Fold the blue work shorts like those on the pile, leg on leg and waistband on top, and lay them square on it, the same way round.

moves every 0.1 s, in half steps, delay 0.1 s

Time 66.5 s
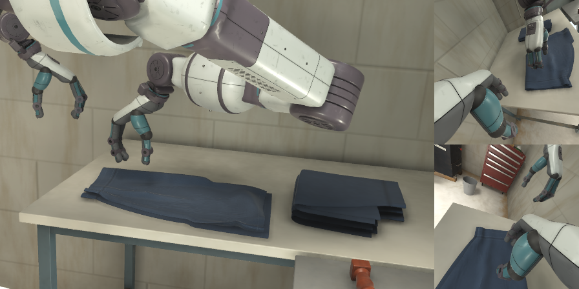C516 R454604568510599494415512551062t521517653i530599655m506599654e556542484 L397585602498600499407498462075t521490653i530395655m506395654e283531527

R463508509499478503500 L490500525502512499500
R465512508501482502500 L491498524500510500500
R468516508501482502500 L493500523500510500500
R469520507501482502500 L493500523500510500500
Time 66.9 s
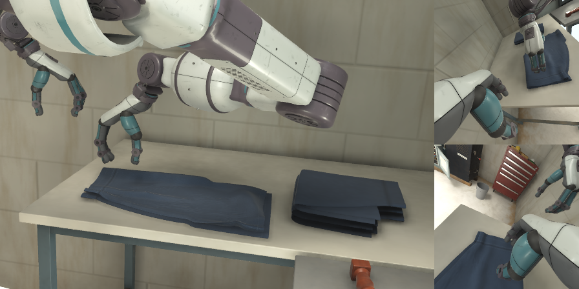C516 R446605570509600497407510536062t521517653i530599655m506599654e550544491 L395585607500600501404500472075t521490653i530395655m506395654e285532528

R469520507501482502500 L492500521500510500500
R473522505501482502500 L494500520500510500500
R474524504499482503500 L497500518500508500500
R476524503499482503500 L498500515498508501500
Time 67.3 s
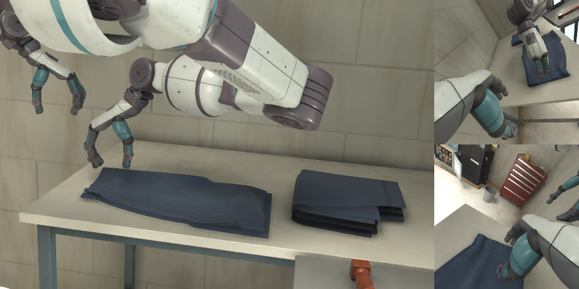C516 R440609572509600498403509523062t521517653i530599655m506599654e544546495 L394585612500600501402500479075t521490653i530395655m506395654e288533531

R478524502501484502500 L497500514498508501500
R487516501500490500500 L499500510500506500500
hold
hold
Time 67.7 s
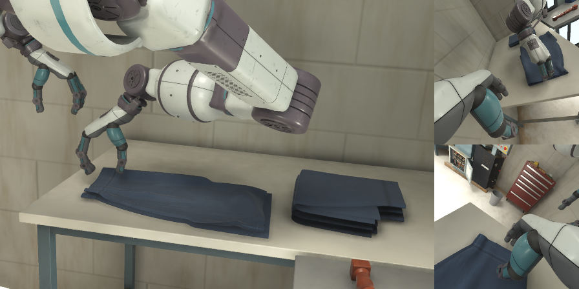C516 R436614572508600499401508513062t521517653i530599655m506599654e540549497 L394586615500600500401500484075t521490653i530395655m506395654e290534533

hold
hold
hold
L498500501
L497500499
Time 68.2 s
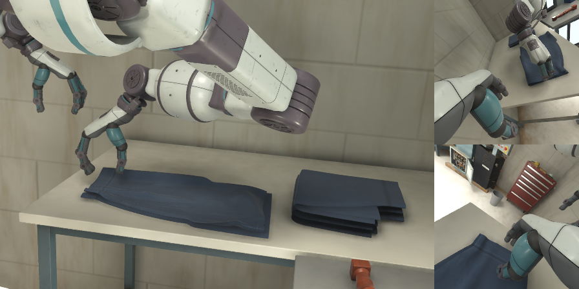C516 R436614572508600499401508512062t521517653i530599655m506599654e540549497 L394585615500600500401500484075t521490653i530395655m506395654e290534533

hold
hold
hold
R498506501
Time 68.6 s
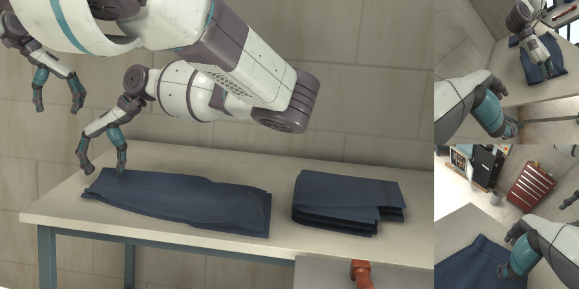C516 R436614572508600499401508512062t521517653i530599655m506599654e540549497 L393585615500600500401500484075t521490653i530395655m506395654e290534532

R497512499
R497520499501500502500
R497522499e498506497
R497524499e496506498
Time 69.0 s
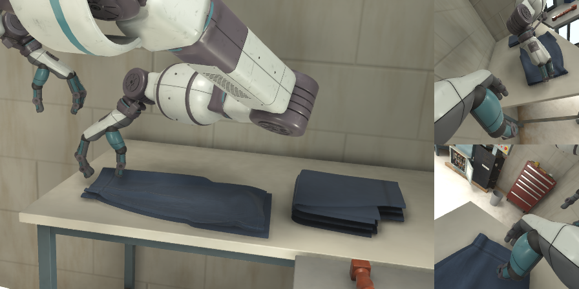C516 R435617572507600499401507513062t521517653i530599655m506599654e539550497 L393585615500600500401500484075t521490653i530395655m506395654e290534533

R496522500501500502500e494506499
R496520500
R498516501
hold
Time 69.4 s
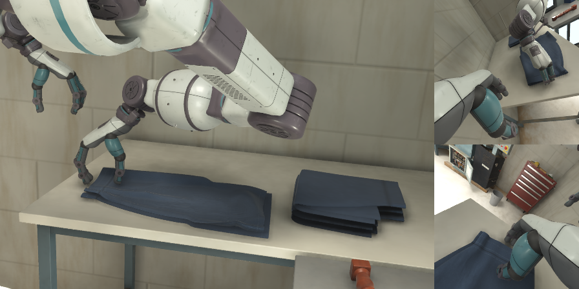C516 R435621572506600499401506513062t521517653i530599655m506599654e538551497 L393585615500600500401500484075t521490653i530395655m506395654e290533532

hold
hold
R500500500
R500504500
R500508500
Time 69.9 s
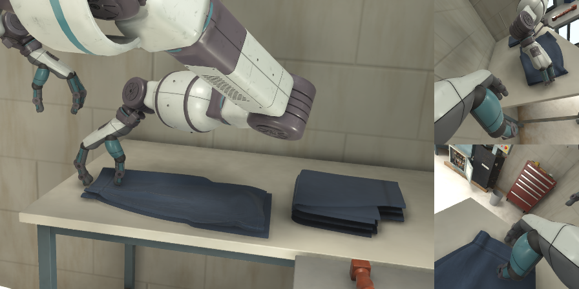C516 R435622572506600500401506513062t521517653i530599655m506599654e538552497 L393585615500600500401500484075t521490653i530395655m506395654e290533532

R500508500
R500508500
hold
hold
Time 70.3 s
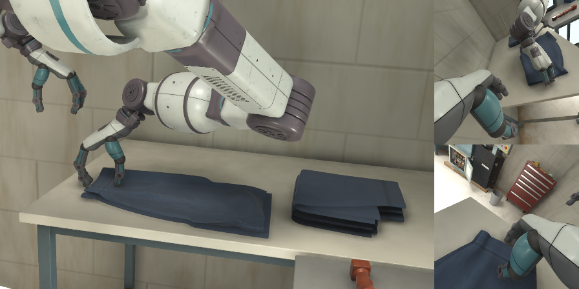C516 R435623573506600500401506513062t521517653i530599654m506599654e538552496 L393585615500600500401500484075t521490653i530395655m506395654e290533532

hold
Ri500501500
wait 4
Ri500502500
Ri500502500
Ri500502501
hold
R503506501t500502500i500499501m500499500
R504506500500500500500t500505500i500495500m500496500
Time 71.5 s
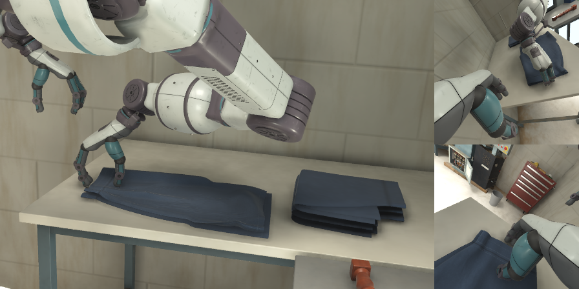C516 R435623572505600499401505513062t521517653i530599655m506599654e538553496 L393585614500600500401500484075t521490653i530395655m506395654e290533532

R507508500
R509506499t500505500m500496501
R509506499t500504500i500495500m500496501
R509506499t500504500i500495500m500495500
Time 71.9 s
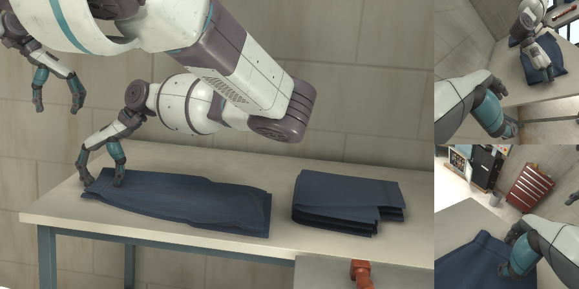C516 R435623572504600499401504513056t521520653i530597655m506596654e538553495 L393585614500600500401500484075t521490653i530395655m506395654e290533532

R507506500t500504500i500495500m500494500
R509506499i500494500m500494500
R509506499t500503500i500494500m500495500
R509508499500500496500t500504500i500494500m500494500
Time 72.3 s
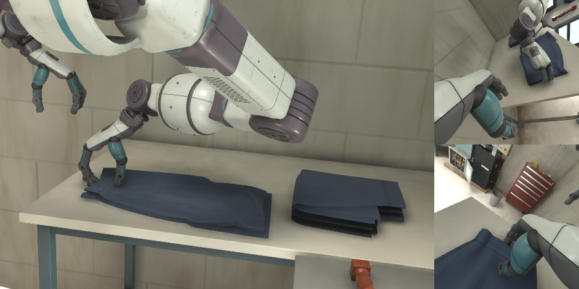C516 R437623572505600499401505513046t521525653i530593655m506590655e539553495 L393585614500600500401500484075t521490653i530395655m506395654e290533532

R509508499i500494500m500494500
R509508499t500504500i500493500m500494500
R509508499500498496500t500504500i500493499m500494499
R509508499t500504500i500493499m500493499
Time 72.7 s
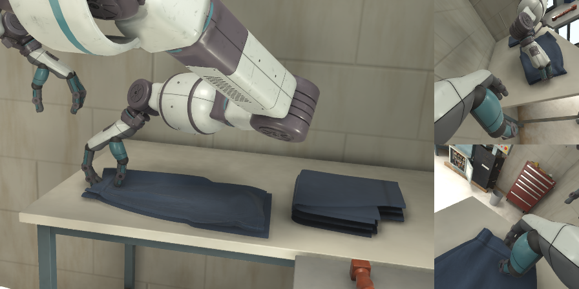C516 R438622572506600499401506513038t522528653i530590655m506584655e539552495 L393585614500600500401500484075t521490653i530395655m506395654e290533532

R509508499500500496500t500504500i500493499m500494499
R511506498t500504500i500495500m500495500
R511506498500500496500t500504500i500495500m500495500
R509506499t500504500i500495500m500495500
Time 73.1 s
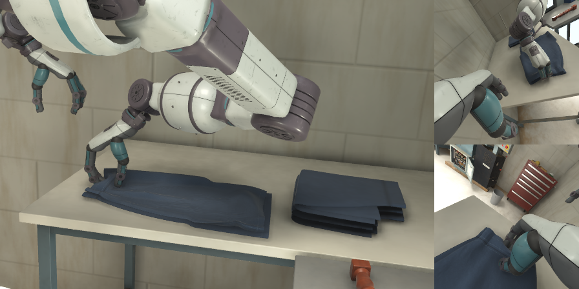C516 R439623572507600499401507512028t522533653i530584654m506577655e540552495 L393585614500600500401500484075t521490653i530395655m506395654e290533532

R509508499500500496500t500505500i500494500m500494500
R509508499t500505500i500494500m500494500
R511508498500500496500t500506500i500494500m500494500
R509508499t500506500i500493500m500493499
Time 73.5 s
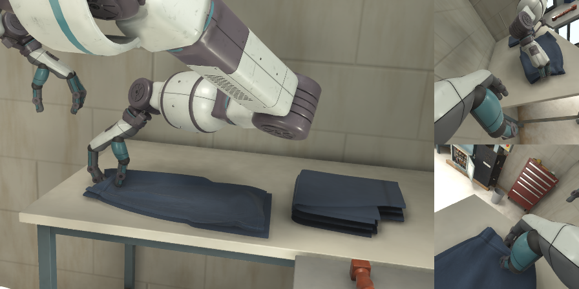C516 R440622572509600499401509512020t522536654i530580655m506573655e540551495 L393585614500600500401500484075t521490653i530395655m506395654e290533532

Rt500507499i500493499m500492498
R504508500t500502499i500492499m500497498
Ri500492499
hold
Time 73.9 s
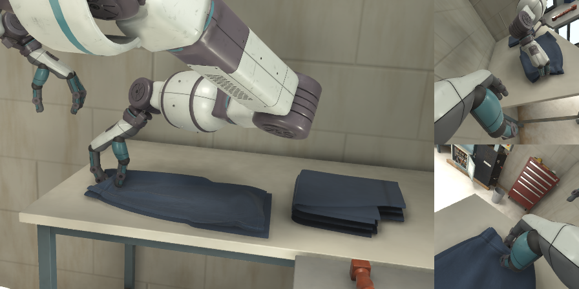C516 R441622572510600499401510512013t522538654i530575655m505568655e540551495 L393585614500600500401500484075t521490653i530395655m506395654e290533532

Ri500493499
Ri500492499
R503508501i500497499
Rt501517496i500490496m501495498
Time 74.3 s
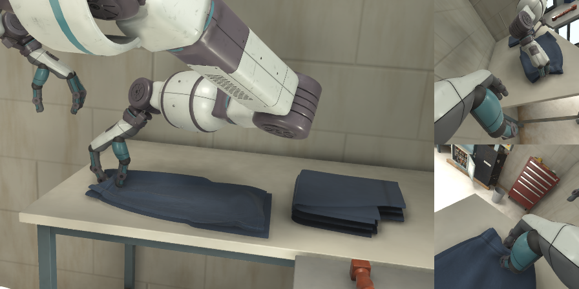C516 R441623572510599499401510512013t521536654i530570656m505569655e540551495 L393585614500600500401500484075t521490653i530395655m506395654e290533532

Rt503530490i499482492m501490496
Rt504539485i499476489m501487494
hold
R500500500
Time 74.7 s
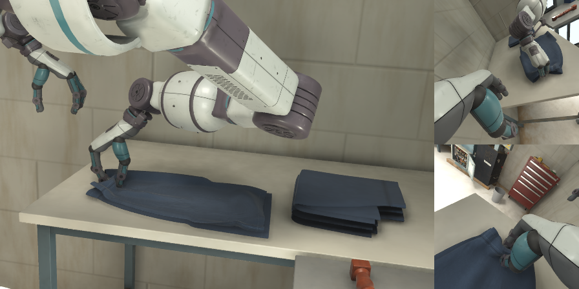C516 R441623572510599499401510512007t521539653i528567654m506566654e540551495 L394585614500600500401500484075t521490653i530395655m506395654e290533532

R496496500i501477490
R491492501t505537485m501489495
R488486500i501476490
R487482501t505538485m501488495
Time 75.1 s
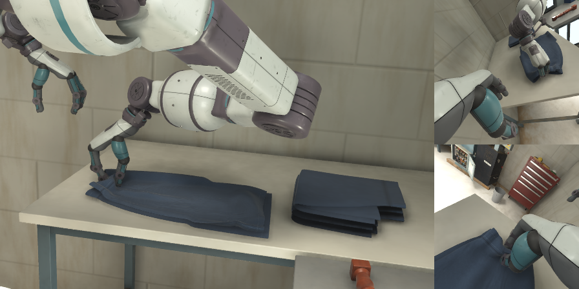C516 R440621572510599499401511512007t521539653i526567654m506566654e540550496 L393585615500600500401500484075t521490653i530395655m506395654e290533532

R482484502i501476489
R476486503t504539484
R473488503499500498500t504540484i496477489m500488494
R472490504
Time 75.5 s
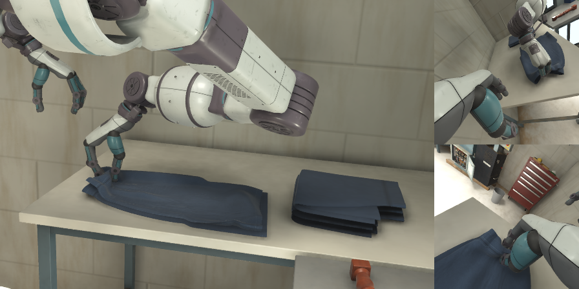C516 R437619572510599499401511512006t522539654i532565654m506566654e539550497 L393585615500600500401500484075t521490653i530395655m506395654e290533532

R472492504501500497500
R472492504501500497500i496476489m502487494
R478490502
R485488502499500498500
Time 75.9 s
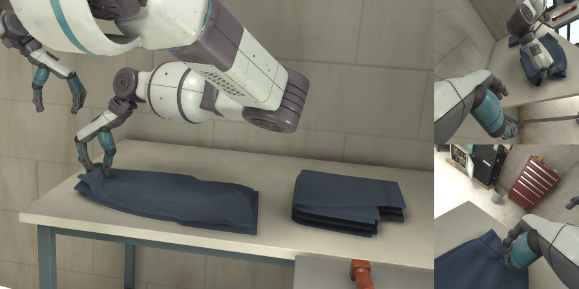C516 R431617573512599499402512512005t522540654i532565655m505565654e535549501 L393585615500600500401500484075t521490653i530395655m506395654e290533532

R493484500
R500478500
R509470499
R513462499e517474504
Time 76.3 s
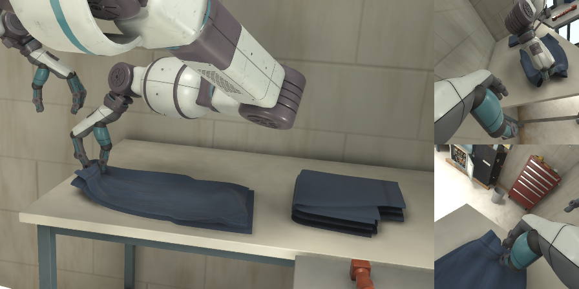C516 R430614573513599498402513512005t522539654i532565655m507565654e534548502 L393585615500600500401500484075t521490653i530395655m506395654e290533532

R518456498e518470503
R521454499
R522452498
R524454497
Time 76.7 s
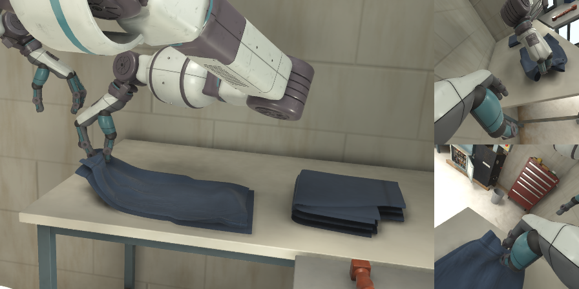C516 R433605573513599499402513512005t522539654i532564655m507565654e538543502 L393585615500600500401500484075t521490653i530395655m506395654e290533532

R528454496
R533454496499500503500
R540452496500500504500
R546452495500500507500
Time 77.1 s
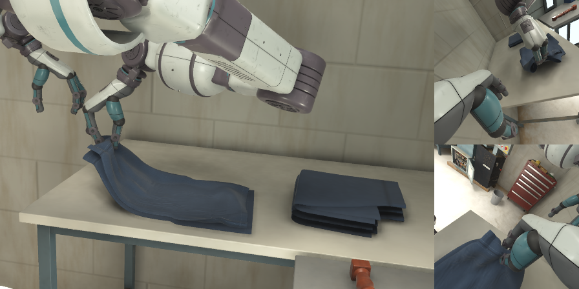C516 R439594572512599499401512513005t522539654i532564655m507565654e545538499 L393585615500600500401500484075t521490653i530395655m506395654e290533532

R551452494
R555454494499500506500
R555460494500500504500e540478470
R555466494500500507500e539480468
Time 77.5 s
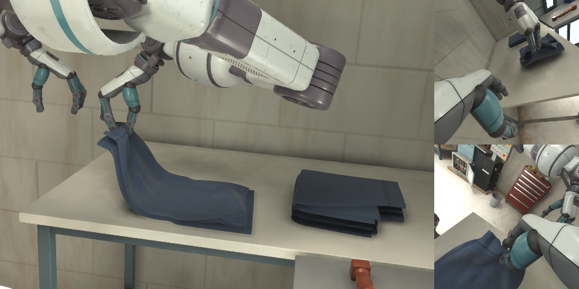C516 R448586571508600499401508512005t522539654i532565655m507565654e551535494 L393585615500600500401500484075t521490653i530395655m506395654e290533532

R553472495500500507500t504541483
R553476495500500507500
R551480494500500507500
R548482494500500507500
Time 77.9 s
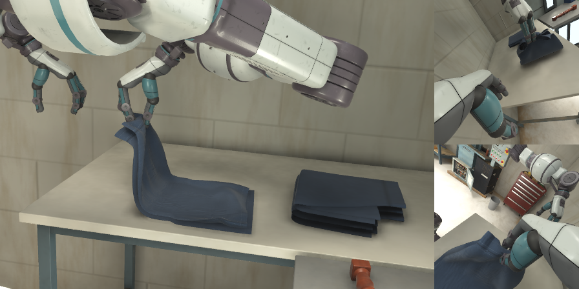C516 R459579570503600500401503513005t522539654i532565655m507565654e558532487 L393585615500600500401500484075t521490653i530395655m506395654e290533532

R549482495500500507500
R549484495500500507500
R551486494501500506500
R550488493500500507500
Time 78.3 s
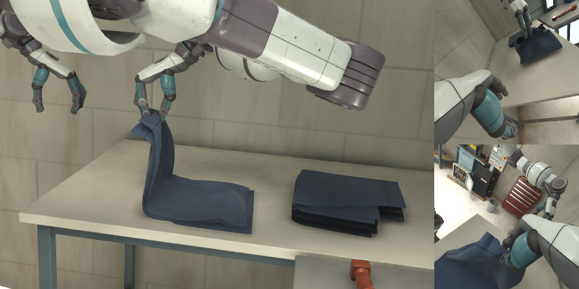C516 R470575568497600500401497513005t522540654i532565655m507565654e565532478 L393585615500600500401500484075t521490653i530395655m506395654e290533532

R551490494501500509500e522494467
R549496495500500507500e520494468
R536498497500500504500
hold
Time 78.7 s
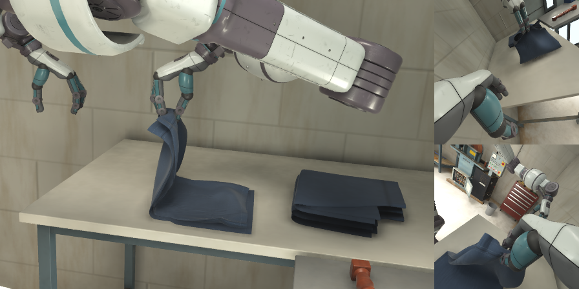C516 R479574567492600501401492513005t522540654i532565655m507565655e568531473 L393585615500600500401500484075t521490653i530395655m506395654e290533532

hold
Ri496476488
hold
R504500500
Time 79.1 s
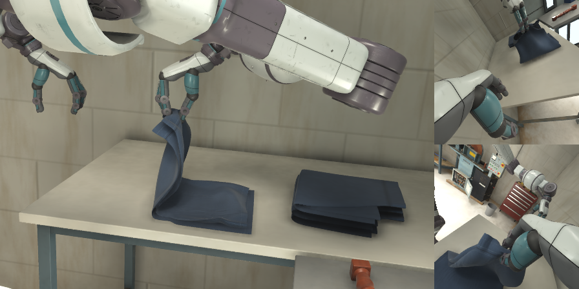C516 R481574567491600501401491513005t522540654i532565655m507565655e569531472 L393585615500600500401500484075t521490653i530395655m506395654e290533532

R514500500499498503500
R523502500501498506500
R529504498501500506500
R534506498500500507500
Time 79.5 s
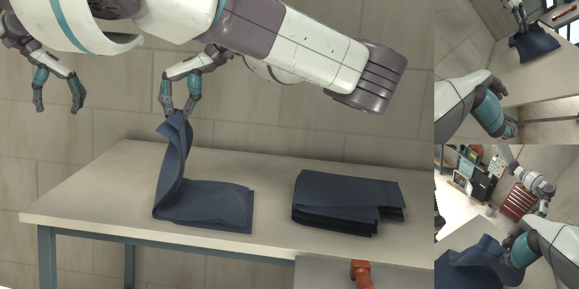C516 R484574567489599502401489512005t522540654i532565655m507565655e570532469 L393585615500600500401500484075t521490653i530395655m506395654e290533532

R538506500501498509500
R540508501501498509500
R543510501501498509500
R547512499500500512500e510504478
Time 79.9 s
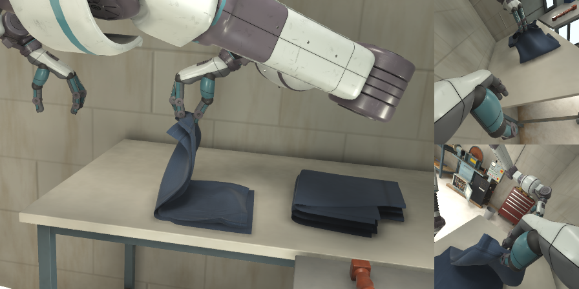C516 R490575567484599502402484511005t522540654i532565655m507565655e571534466 L393585615500600500401500484075t521490653i530395655m506395654e290533532

R548514498500498512500
R548518498500498512500
R547520499501498513500
R548524501501500513500
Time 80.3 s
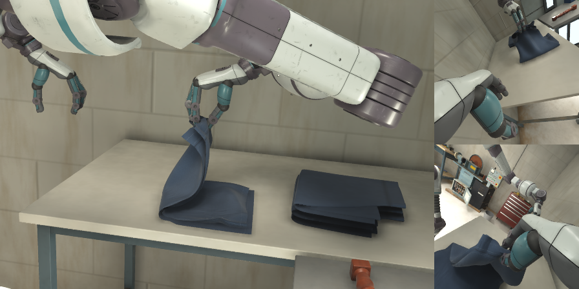C516 R501579566474597502404474509005t522540654i532565655m507565655e572536460 L393585615500600500401500484075t521490653i530395655m506395654e290533532

R549530500501500513500
R548536498501498513500
R548540498501498513500
R547542499501498513500e494518494
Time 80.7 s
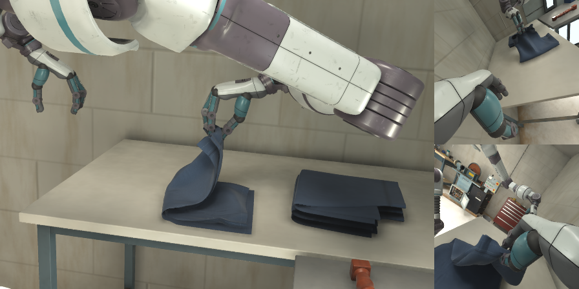C516 R509584566466594503406466508005t522540654i532565655m507565655e572540458 L393585615500600500401500484075t521490653i530395655m506395654e290533532

R544544499500500514500e492518495
R542544500501500516500e490520499
R541544498502500515500
R539544499501500513500
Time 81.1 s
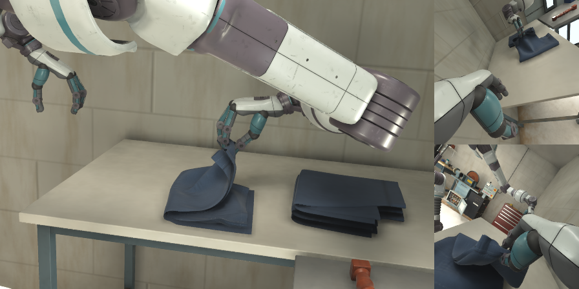C516 R519593566455589504411454507005t522540654i532565655m507565655e570545457 L393585615500600500401500484075t521490653i530395655m506395654e290533532

R537542498500500512500
R535542499501500513500
R535542499501500513500
R532542499500500512500
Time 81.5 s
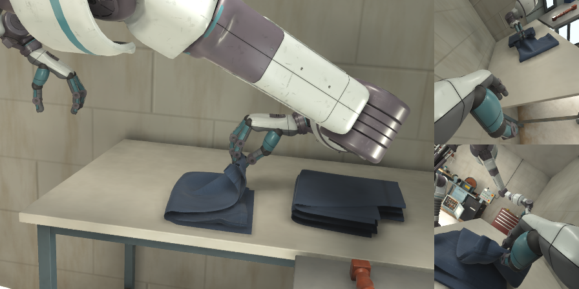C516 R526601566447585505416447507005t522540654i532565655m507565655e567549458 L393585615500600500401500484075t521490653i530395655m506395654e290533532

R532538499499500510500
R529536498501500509500
R529534498503500508500
R527532497501498506500
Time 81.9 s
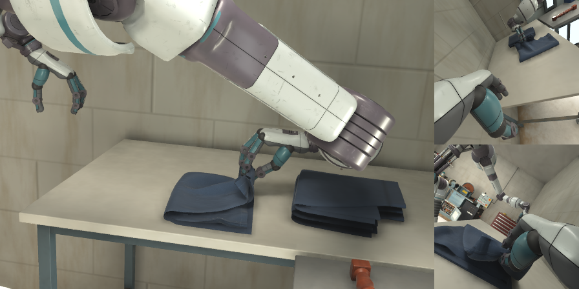C516 R533610565440579505421439507005t522540654i532565655m507565655e562554463 L393585615500600500401500484075t521490653i530395655m506395654e290533532

R525526499500500504500e487502525
R522522501499500503500e488498522
R519520500499500503500e488500519
R513516499
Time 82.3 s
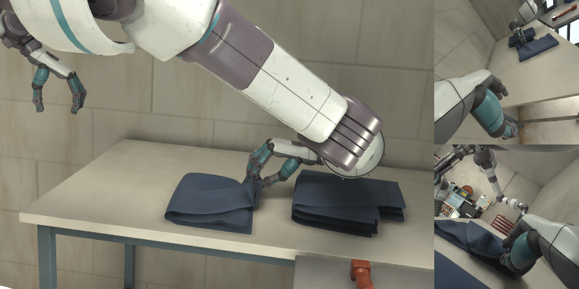C516 R537614565437577506423436506004t522540654i532565655m507566655e559555466 L393585615500600500401500484075t521490653i530395655m506395654e290533532

R506508499
hold
hold
hold
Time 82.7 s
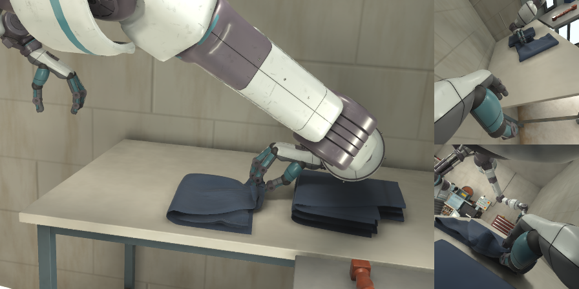C516 R539616565436577505424436506004t522540654i532565655m507566655e558555468 L393585615500600500401500484075t521490653i530395655m506395654e290533532

Rt504537485i496478490m499488494
Rt501517494i498497497m498504499
R500498500t499485501i500527502m499527501
R500498500499500498500t499466500i499537501m500541501
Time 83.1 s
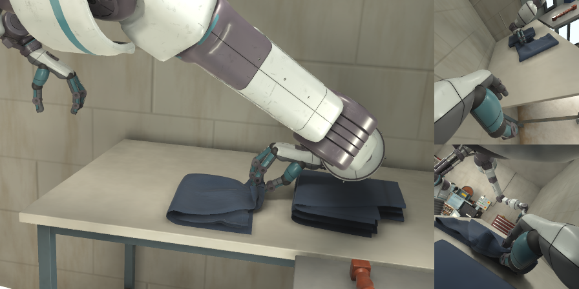C516 R539616565436577505423436506007t521541653i532567655m505568655e558555468 L393585615500600500401500484075t521490653i530395655m506395654e290533532

R502498499t500461500i498540499m501537499
R502498499t500475498
R500498500501500497500t500491498i498510498
R500500500t500494499m500501500
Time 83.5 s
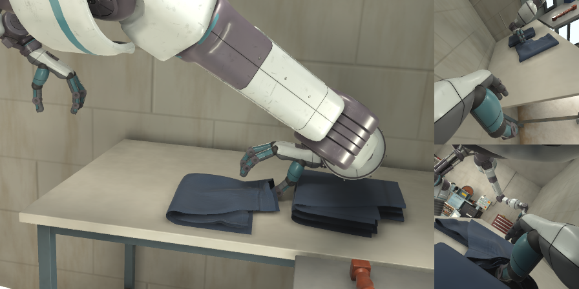C516 R539615565437577505423437506078t521510653i530609655m506609654e559555468 L393585615500600500401500484075t521490653i530395655m506395654e290533532

Rt500494500i500499500
R503498501500500500500
R502498499499500498500t500495500
Rt500495500
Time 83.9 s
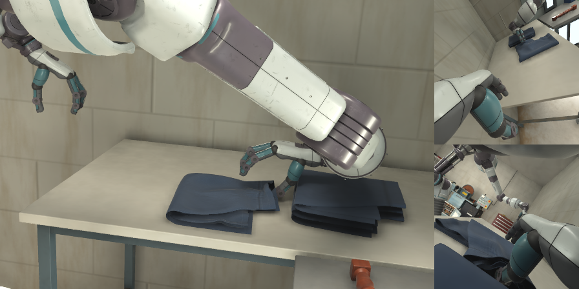C516 R539615565438578505422438506081t521508653i530609654m506609654e559554467 L393585615500600500401500484075t521490653i530395655m506395654e290533532

R502500499500500496500
R503498501500500493500
R504498500500500493500t500497500
R502498499500500493500t500499500
